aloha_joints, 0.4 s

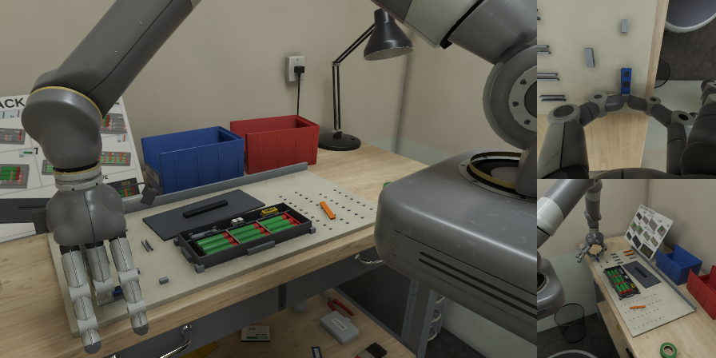R joints -17 52 36 98 -52 53 -115, 465 394 39, -4 1 -100, -99 15 4, 4, tips 0 -16 158, 30 116 164, 0 11 161, -30 116 164. Torso joints 835. Base. Camera -79 515 436, 71 -59 -39, -64 -77 1
[-0.291, 0.904, 0.630, 1.704, -0.904, 0.917, -2.004, 0.02, 0.000, -0.016, 0.158, 0.030, 0.116, 0.164, 0.000, 0.011, 0.161, -0.030, 0.116, 0.164, 0.835, 0.000, 0.000, 0.000]

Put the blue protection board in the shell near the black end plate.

[-0.231, 0.771, 0.584, 1.798, -0.757, 0.867, -1.612, 0.00, 0.000, -0.012, 0.156, 0.030, 0.107, 0.170, 0.000, 0.006, 0.158, -0.030, 0.110, 0.168, 0.835, 0.000, 0.000, 0.000]
